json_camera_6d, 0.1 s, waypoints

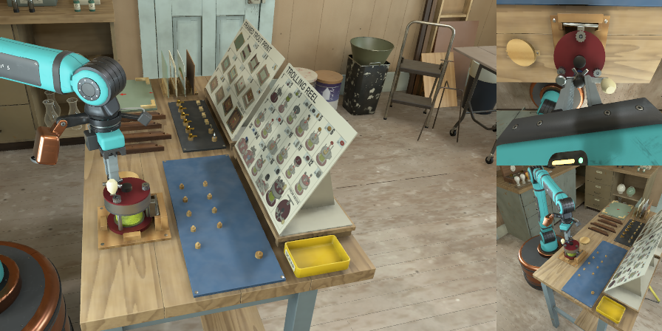R -312 17 1031, -5 84 54, 49 49 -72, 22. Camera 742, 6 -84 -54
{"arm": {"position": [-0.312, 0.017, 1.031], "rotation": [0.868, -0.230, 0.441, 0.494, 0.493, -0.716], "gripper": 0.022}}

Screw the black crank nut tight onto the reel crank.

{"arm": {"position": [-0.312, 0.017, 1.030], "rotation": [0.998, 0.050, 0.036, 0.003, 0.548, -0.837], "gripper": 0.000}}
